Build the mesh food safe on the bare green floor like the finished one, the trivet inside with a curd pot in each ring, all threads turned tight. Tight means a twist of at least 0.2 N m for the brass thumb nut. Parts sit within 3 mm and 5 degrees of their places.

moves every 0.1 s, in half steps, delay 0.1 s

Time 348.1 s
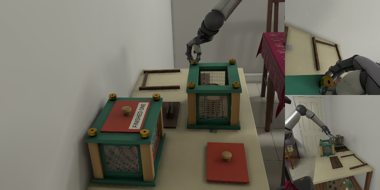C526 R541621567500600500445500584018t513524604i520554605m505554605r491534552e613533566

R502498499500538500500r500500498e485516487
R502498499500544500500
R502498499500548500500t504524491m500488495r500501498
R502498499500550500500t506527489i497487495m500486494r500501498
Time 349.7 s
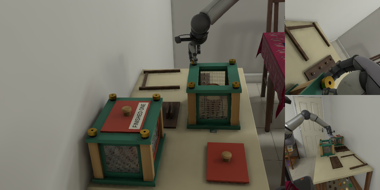C526 R540621567500600500499500600017t507525603i520552605m504555605r491536547e606541559

Rt514527488i498487495m500485493
Rt506512497i498495499m500493498
R502498499t499500500i499501500m500501500
Rt499498500i499502500m499502500
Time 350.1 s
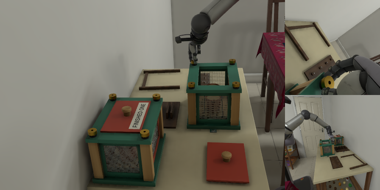C526 R540621567500600500498500600018t508524604i521553605m505556606r491536547e606541559

Rt500497500i499503500m499503500
Rt501496500i499504500m500503500
Rt503494500i499506500m500505500r500499503
Rt504496501i500506500m501502500r500498505
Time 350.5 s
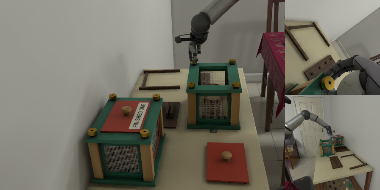C526 R540621567500600500499500600028t507519604i519558605m504560606r491536547e606541559

Rt504498501i500503500r500498507
hold
R502496499t502498500i500502500m500502499r500500503
R502476499r500500502
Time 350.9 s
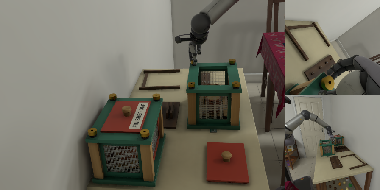C526 R540621567500600500499500600032t511517605i520561605m505561606r491534554e606541559

R502452496500498500500m500502500
R504438479500488500500t501498500i500502500m500503500
R505442458500474500500
R508460438500464500500
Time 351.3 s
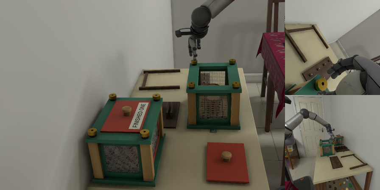C526 R540613565500600500493500600038t513514604i520564605m505565605r491534555e609537559

R508482428501456502500t500499500e523478484
R508496425501454502500e519482485
R507502424500454500500i500501500
R507504424500454500500
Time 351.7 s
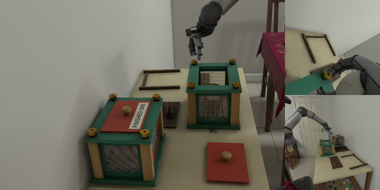C526 R541611554500600500470500595039t513514604i520565605m505565605r491534555e612534557

R507504424500454500500
R508504425500454500500
R510504424500454500500
R510504424500454500500e507496489
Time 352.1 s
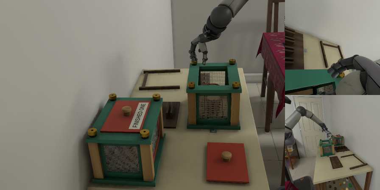C526 R542612541500600500445500584039t513514604i520565605m505565605r491534555e615532553

R507504424500454500500t500499500
R507504424500452500500
R507504424500452500500
R507504424498454501500
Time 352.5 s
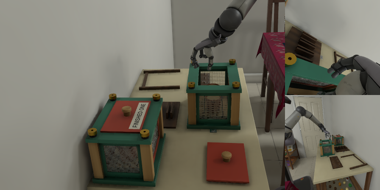C526 R543613528500600500424500565040t512513604i520565605m505565605r491534555e616532551

R508504425498454501500
R508504425499454498500
R508504425500454500500e492508496
R507504424500454500500
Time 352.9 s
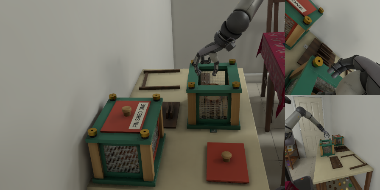C526 R544614513500600500407500538040t512513604i520565605m505565605r491534555e616532548

R507504424500454500500
R507504424500454500500
R507504424500454500500
R507504427498454501500
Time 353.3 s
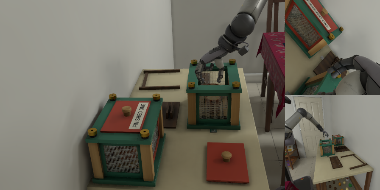C526 R545614502500600500401500514040t512513604i520565605m505565605r491534555e614534547

R508504425498452501500i500501500m500501500
R508504425498452501500
R507504424500454500500
R507504424500454500500e470536498
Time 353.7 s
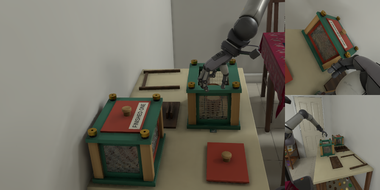C526 R546615489500600500401500486041t512513604i520566605m505566605r491534555e612537545

R508504425500454500500
R507504427500454500500
R507504427499454498500t500499500
R508504425499454498500
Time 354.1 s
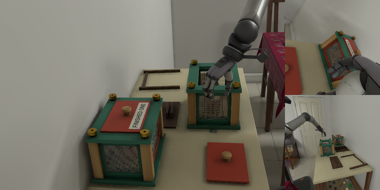C526 R546616476500600500409500459041t512513604i520566605m505566605r491534555e607544545

R508506425498454501500
R508524425498454501500
R508546428498454501500
R506578442500464500500
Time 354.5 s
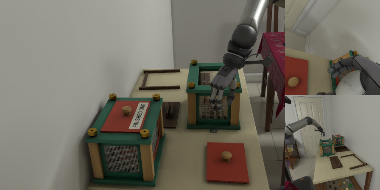C526 R547619463500600500423500436042t512512604i520566605m505566605r491534555e603553541

R504604459500474500500
R503616478e490584475
R503614490498494501500
R502592499
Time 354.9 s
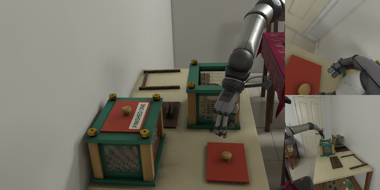C526 R548636456500600500434500425042t512512604i520566605m505566605r491534555e600569535

R503564500
R503536500
hold
hold
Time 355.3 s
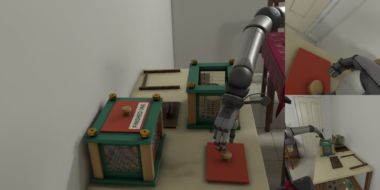C526 R548648456500600500434500425042t512512604i520566605m505566605r491534555e599577533

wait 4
R501498502
hold
hold
hold
R501512502
R502526503
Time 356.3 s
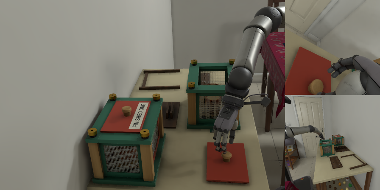C526 R548648456500600500434500425042t512512604i520566605m505566605r491534555e599577533

R502538503
R501542502
R503540500503500500500
R502532499
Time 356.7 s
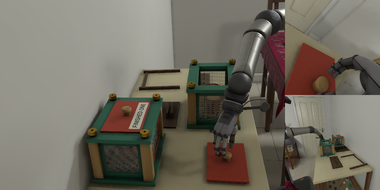C526 R548654457500600500434500425042t512512604i520566605m505566605r491534555e600581532

R502520499
hold
hold
Rt500504500i500496500m500496500
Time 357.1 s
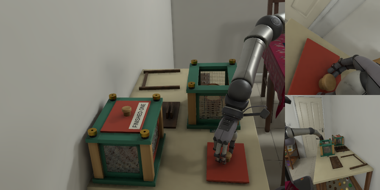C526 R548658456500600501434501425042t512512604i520566605m505566605r491534555e600584531

R503498500t500505500i500495500
Rt500505500i500495500m500495500
Rt500504500i500495500m500496500
Rt500504500i500495500m500496500
